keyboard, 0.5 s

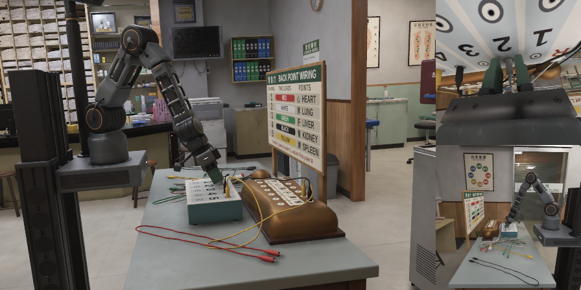R -21 293 1101, 42 90 5, -13 0 99, 23. Base. Camera 390, -1 16 99, 100 6 0

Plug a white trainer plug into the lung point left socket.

> a15 r64 w12 i7 e7 l1 z12
